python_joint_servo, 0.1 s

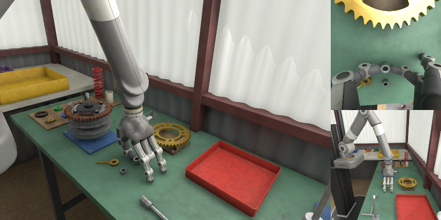R joints 7 35 -2 126 -16 22 80, 479 -84 754, 1 -8 -100, 12 -99 8, 23, tips 0 -26 158, 30 94 176, 0 21 160, -30 94 176. Torso joints 705. Base. Camera 140 -581 1243, 61 66 -44, 75 -66 5
arm.servo_j([0.124, 0.602, -0.027, 2.197, -0.285, 0.380, 1.388])
arm.gripper.move(0.023)
arm.move_thumb(0.000, -0.026, 0.158)
arm.move_index(0.030, 0.094, 0.176)
arm.move_middle(0.000, 0.021, 0.160)
arm.move_ring(-0.030, 0.094, 0.176)
torso.move(0.705)
base.move(0.000, 0.000, 0.000)

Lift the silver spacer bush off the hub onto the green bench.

arm.gripper.move(0.031)
arm.move_thumb(0.000, -0.030, 0.158)
arm.move_index(0.030, 0.108, 0.169)
arm.move_middle(0.000, 0.027, 0.160)
arm.move_ring(-0.030, 0.107, 0.169)
